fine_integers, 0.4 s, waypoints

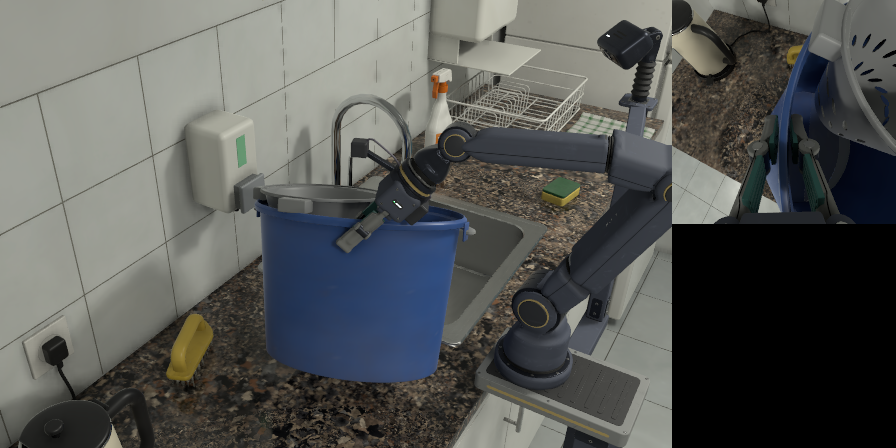R 375 185 1262, 59 34 -73, 43 -90 -7, 11. Camera -133 991 1877, 47 -71 -53, -84 -55 -1
37450,18483,126173,-26725,-5647,-10183,1113

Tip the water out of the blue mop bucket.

37430,18270,126885,-26856,-5885,-10660,0
